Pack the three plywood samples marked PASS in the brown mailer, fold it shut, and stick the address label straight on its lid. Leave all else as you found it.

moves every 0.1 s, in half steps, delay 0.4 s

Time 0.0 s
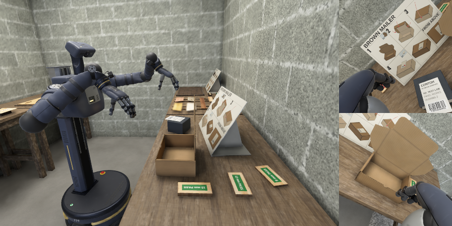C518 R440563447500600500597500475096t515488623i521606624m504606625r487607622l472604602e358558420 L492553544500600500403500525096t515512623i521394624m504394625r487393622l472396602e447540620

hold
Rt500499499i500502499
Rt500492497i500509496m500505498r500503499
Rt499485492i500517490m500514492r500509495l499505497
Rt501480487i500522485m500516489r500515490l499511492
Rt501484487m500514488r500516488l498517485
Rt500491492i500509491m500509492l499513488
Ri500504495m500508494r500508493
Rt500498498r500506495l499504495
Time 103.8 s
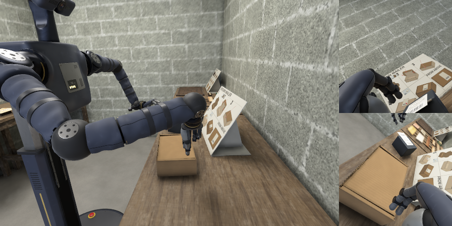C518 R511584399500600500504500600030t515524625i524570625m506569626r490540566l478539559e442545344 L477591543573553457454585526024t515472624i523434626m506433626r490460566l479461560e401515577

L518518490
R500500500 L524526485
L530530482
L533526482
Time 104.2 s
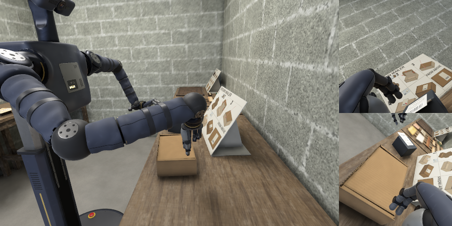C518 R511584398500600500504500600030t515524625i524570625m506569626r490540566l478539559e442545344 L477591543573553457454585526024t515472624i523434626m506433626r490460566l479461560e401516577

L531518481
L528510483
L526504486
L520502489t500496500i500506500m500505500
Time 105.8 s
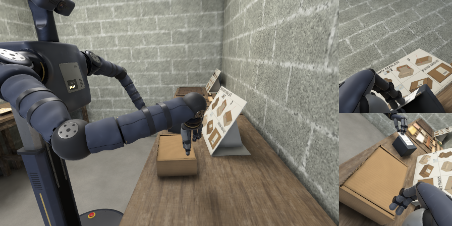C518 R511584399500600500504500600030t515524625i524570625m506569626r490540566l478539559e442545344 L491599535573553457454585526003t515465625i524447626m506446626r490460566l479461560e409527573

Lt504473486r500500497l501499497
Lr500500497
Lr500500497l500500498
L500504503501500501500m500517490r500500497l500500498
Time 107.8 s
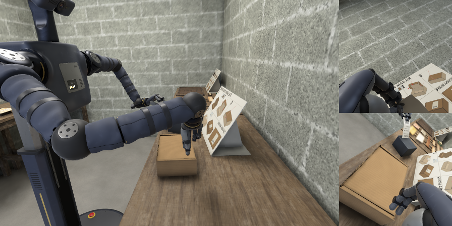C518 R511583399500600500504500600030t515524625i524570625m506569626r490540566l478539559e442545344 L484578533579544458461590521000t515458623i523449625m506448625r490458556l478458551e400513577

L514482397501486501500
L514486397500486500500
L512492398500486500500
L514494397501486501500
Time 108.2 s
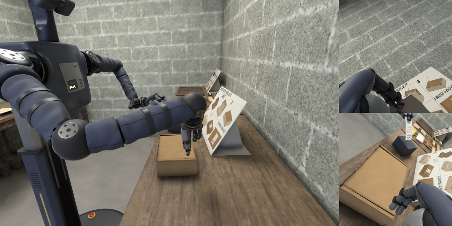C518 R511584398500600500504500600030t515524625i524570625m506569626r490540566l478539559e442545344 L487572513583544465459590517000t515458623i523449625m506448625r490458556l478458551e403517577

L514496397501486501500
L512502395500486500500e567588423
R500500500 L514506397500486500500e566586410
L514510397501486501500e558582399
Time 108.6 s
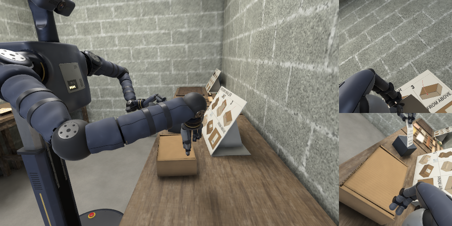C518 R511584398500600500504500600030t515524625i524570625m506569626r490540566l478539559e442545344 L490570490586545475456589512000t515458623i523449625m506448625r490458556l478458551e414530571

L514512397501484501500e548578389
L512514395500486500500e541568382
L511514397500486500500t503475487r500499499e532558382
L511512408500488500500e522544391
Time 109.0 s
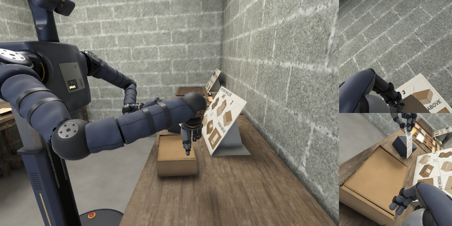C518 R511584399500600500504500600030t515524625i524570625m506569626r490540566l478539559e442545344 L493570467587546484455589507000t515458623i523449625m506448625r490458556l478458551e428550555

L509510424501490501500e515530407
L506508446501492501500
L503504469500496500500
L502502487
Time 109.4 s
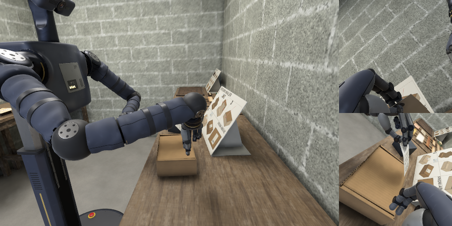C518 R511584399500600500504500600030t515524625i524570625m506569626r490540566l478539559e442545344 L496573445588547495454589502000t515458623i523449625m506449625r490458556l478458551e438565529

L500500497
hold
hold
R500500503 L500504500
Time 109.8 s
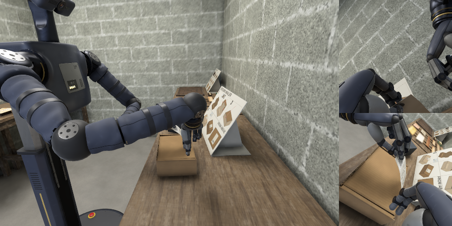C518 R511584398500600500504500600030t515524625i524570625m506569626r490540566l478539559e442545344 L498575432588547501453588500000t515458623i523449625m506449625r490457556l478458551e440570513

R500500506500498500500 L500508500
R498502510500496500500 L499514499
R497502517500496500500 L497520497499502499500
R498504527500496500500 L496526499500502497500
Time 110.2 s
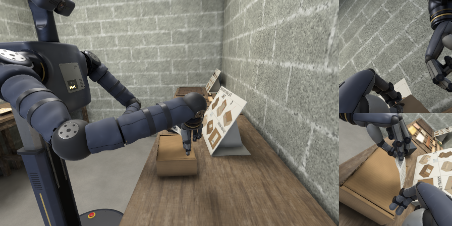C518 R511584399500600500504500600030t515524625i524570625m506569626r490540566l478539559e442545344 L498575432588547501453588500000t515458623i523449625m506449625r490457556l478458551e440570513

R500506534500496500500 L493526499500502497500
R498510544500496500500 L489524500500502497500
R498512552 L486522500
R501514561 L484524501
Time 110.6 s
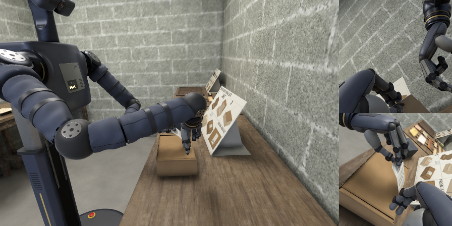C518 R511584402500600500502500600030t515524625i524570625m506569626r490540566l478539559e443545346 L498579431589546500454589500000t515458623i523449625m506449625r490457556l478458551e439571512

R501516566 L483522500500500503500e493504499
R502518571 L486520500500500506500e496502499
R502520571 L489518500500500508500t503475488
R501522558 L490518501500500508500
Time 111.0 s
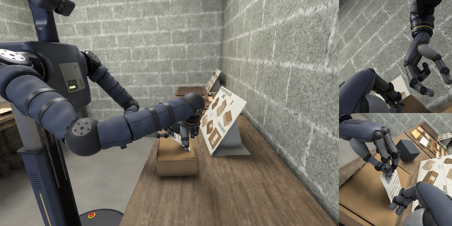C518 R511586412500600500499500600030t515524625i524570625m506569626r490540566l478539559e445547351 L495584431589545499455589501000t515458623i523449625m506449625r490457556l478458551e436573512

R501522544 L493516501500500508500
R500522523 L494512500501500510500
R500524508 L496508499500500508500
R501522501 L497506500500500508500
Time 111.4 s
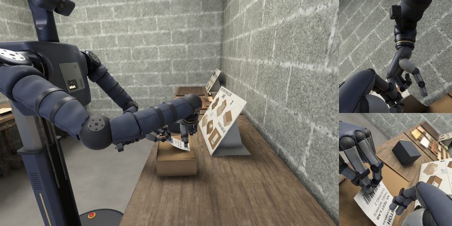C518 R511591427500600500499500600030t515524625i524570625m506569626r490540566l478539559e448548361 L492589431587549499451587501000t515458623i523449625m506449625r490457556l478458551e435574512

R500518500 L497506500500500508500t502481492i497513494m499512493
R499512499 Lt500493498i499505498m500504498
R499512499 L500502500t500501500i500499500m499499500
Lt500502500i500498500m498498500
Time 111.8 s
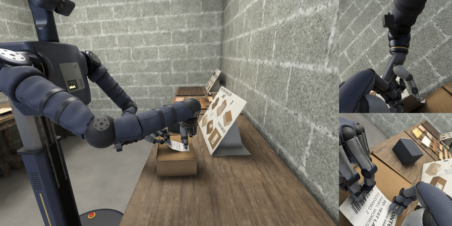C518 R511596432500600500499500600030t515524625i524570625m506569626r490540566l478539559e448550366 L491592431584555499445584501000t515458623i523449625m506449625r490457556l478458551e433575512

Lt500503500i500497500m499497500
Lt500504500i500496500m499496500
R499512499 Lt500508500i500492500m500493500r500502504l500501502
Lt500509501m501494500r500501503l501502505
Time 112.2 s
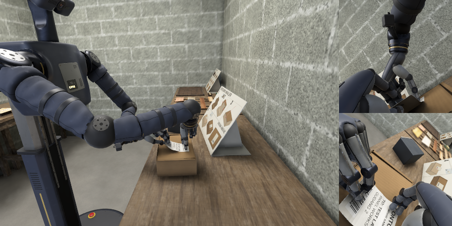C518 R512597432501600500499500600030t515524624i524570625m506569625r490540566l478539559e448550367 L490592431582557499443582501000t515460623i523448625m506448625r490457556l478458551e433575512

Rm501501500 Lt500508501r500502506l500501504
Lt501505501i501498500r500501504
Ll500500502
L501502501r500500502
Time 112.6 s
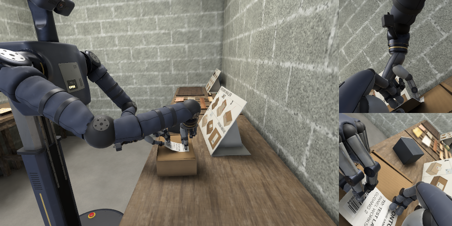C518 R512597432501600500499500600030t515524624i524570625m506569625r490540566l478539559e448550367 L490592431582557499443582501009t515466623i523442625m505442625r490459558l478459553e433575512

Rm500501501 Lr500500502
Lt500499500r500500502l500500502
Rt500501500m499501501 Lt500498500r500500502
Lr500500502l501500501
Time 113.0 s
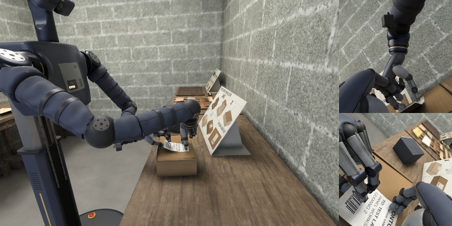C518 R512597432501600500499500600030t515524624i524570625m507569625r490540566l478539559e448550367 L490592431582557499443582501018t515473625i524439625m506439625r490460562l478460557e433575512

Lt500498500l501500501
Lt500498500
Rm500502500 L499502499l500501501
L493500499
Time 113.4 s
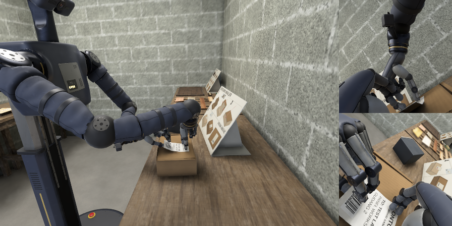C518 R512597432501600500499500600030t515524624i524570625m507569625r490540566l478539559e448550367 L490592431582557499443582501018t515472625i524438625m506439625r490460565l478460558e433575513

L486500500t500499500
Rm500501501 L477498500500500503500
L469498500
R500512497500500500500t496500500 L460498500500500503500e492506500
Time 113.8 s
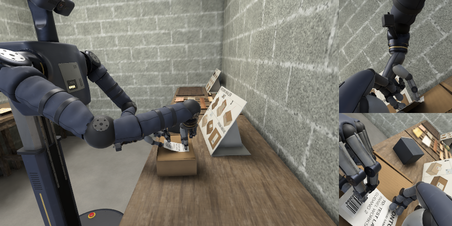C518 R511597432501600500499500600031t515524624i524570625m506569625r490540566l478539559e448550367 L490593431582557499443582501016t515470625i524438625m506439625r490460566l479461560e433575512

Rt495499500 L452498499500498506500t499500499
L452502499500498508500
Rt496498500 L453510501500498508500t500499500
Rt496497500 L463520502500498508500
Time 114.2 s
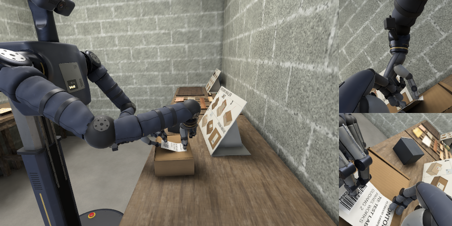C518 R511597432500600500499500600028t518526624i524570625m506570625r490540566l478539559e448550367 L485593431582558499442582501015t516469625i524438625m506439625r490460566l478461560e431576513

R501510496m500500501 L479534501
L494546500501500504500e492504497
Rt499498501 L506550500500500503500e496502496
R496508496 L511542500e497502494
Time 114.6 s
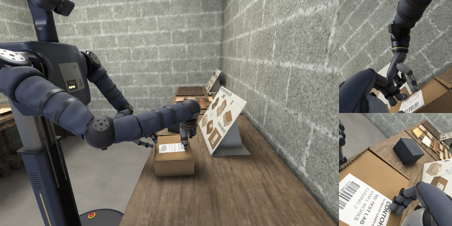C518 R511597432501600500499500600028t516526624i524569625m506570625r490540566l478539559e448550367 L474594432578562500438578500014t515468624i524438625m506439625r490460566l478461560e427579512

R490508496t501499501m501501501 L514534500
R483510497t502500500 L521530502i499506499
R475510497t507500500e486510474 L524528502i499509499
R459510498t510501500m501501500 Li499511499
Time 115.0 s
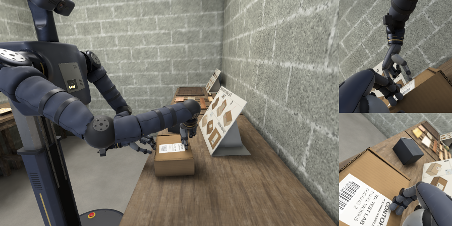C518 R511597432501600501499499600030t513524624i524569625m506569625r490540566l478539559e448550367 L472602432577564500436577499015t515468624i524436626m506439625r490460566l478461560e424580512

R446510499t508501500m502500500 Li500511499
R443512499t501501500m504497499 Li500510499m500498501
R453510498m503495498 Li499513498m500497502
R455510500t499503500i500499500 Li498516497
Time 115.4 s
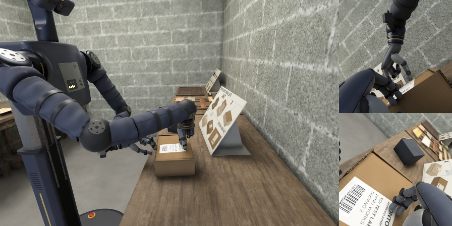C518 R509597432503600500501500600032t513523624i524569625m503571626r490540566l478539559e446551364 L473602431579562498438579498016t515468624i523433625m506439625r490460566l478461560e424580511

R446512499t500507499i500497500m503493498r500500498l501500498 Li498515496
R443514499t500511497i499495499m504489497r500500497 Li498515496
R458510497t500510498i499495499r500500497l501500497
R477506497t500503500i500498500m500498500r500500497 Li497521494
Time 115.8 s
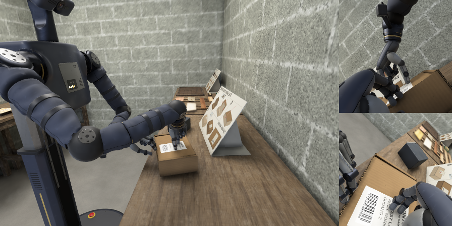C518 R500596432503600501502499600032t516525624i524570625m503574626r490540566l478539560e442555358 L473603431579561498439579498016t515468624i525434627m506440625r490460566l478461560e424580511

R487506498t499490502i501505501m500504502r500500502l500500502 Li496523493
Ri501507502r500500502l500500502 Li496525492
Rt500490501i501507501m501504501r500500502 Li496526491
R503506500t500493501i501505501m501504501r500500502l500500501 Li496528490
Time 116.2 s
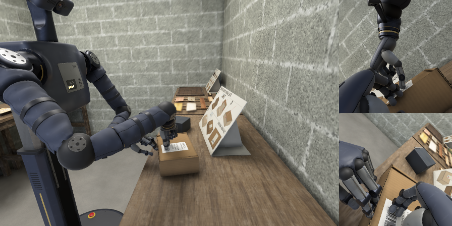C518 R489598432501600500500500600014t516536622i523564624m506565623r490540563l479539557e437558353 L474603431579562499438579498018t515468624i526429628m506439626r490460566l478461560e424580511

R503506500t500495501 Li495528490
Rm500503501l500500501 Li494529489
R504500499 L501522504i493530488
R504486499i500502500 L494518508i493531487
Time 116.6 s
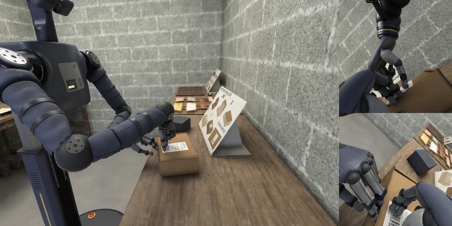C518 R488598432501600500499500600028t515525624i524569625m506568625r490540565l479539558e436558352 L474603431579561499439579498018t515468624i526431627m506439626r490460566l478461560e424580511

R506468492t500501500i500499500 L486510522i494528488
R503452477t500502500i499498500m500499500 L474476534i502489505
R502452453 L470466552i503483508
R505460425t500502500 L481460569i503483508e499476571
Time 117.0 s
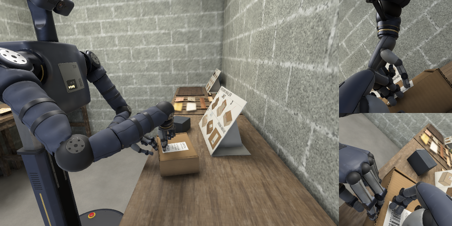C518 R488597432500600500499500600034t515522625i524572626m507571626r490540566l478539559e436558352 L474605432578563500437578499008t515468624i522449622m506439626r490460566l478461560e424580512

R512470407 L495456583i501491503e503466583
R515474401 L502454591e499456591
R512474401 L503454595e492448592
R511472403i500499500 L502454596e489438592
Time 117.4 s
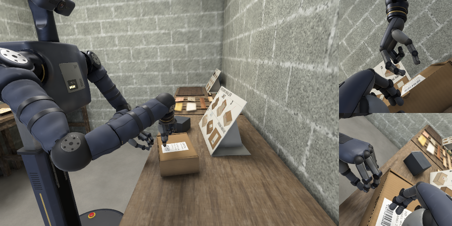C518 R489587424501600500499500600032t515523625i523570626m506570626r490540566l478539560e437555348 L469600441576564500436576500011t515468624i523445623m506439626r490460566l478461560e422579519

R508472408 L500456589
R508476419 L502460576
R508484439 L502470559
R506490460 L502482540
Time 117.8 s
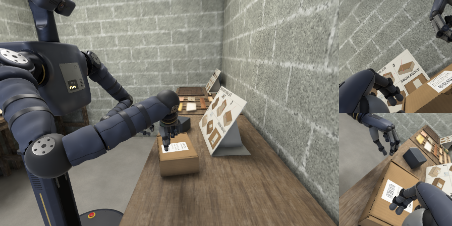C518 R492581402500600500499500600031t515524625i523570626m506570626r490540566l478539560e432550336 L469589462576565500435576500014t515468624i524439625m506439626r490460566l478461560e422569539

R503496477 L501492521
L500496508
hold
hold
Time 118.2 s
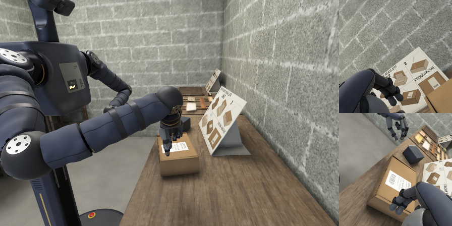C518 R493576386500600501499499600030t515524625i523569626m506570626r490540566l478539560e428545329 L469581477576565500435576500014t515468624i524439625m506439626r490460566l478461560e418555556

hold
hold
hold
hold
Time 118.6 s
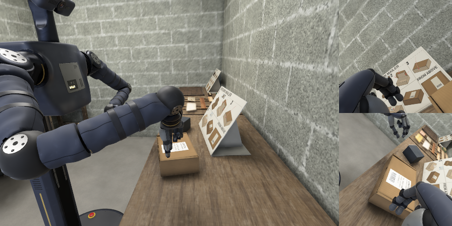C518 R494576384500600500499500600030t515524625i523569626m506570626r490540566l478539560e428544328 L469580479576564500436576500014t515468624i524439625m506439626r490460566l478461560e417553559

hold
hold
hold
hold
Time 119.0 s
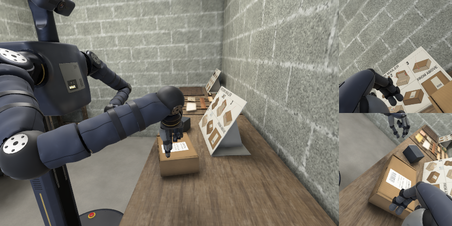C518 R494576384500600500499500600030t515524625i523569626m506570626r490540566l478539560e428544328 L469581479577564500436577500014t515468624i524439625m506439626r490460566l478461560e417553558

hold
hold
hold
hold
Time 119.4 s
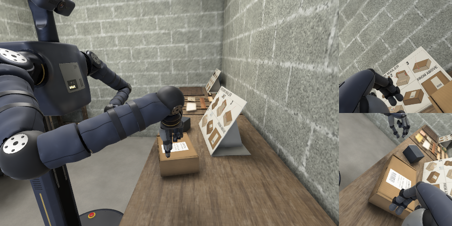C518 R494576384500600500499500600030t515524625i523569626m506570626r490540566l478539560e428544328 L469581479577564500436577500014t515468624i524439625m506439626r490460566l478461560e417553558

done
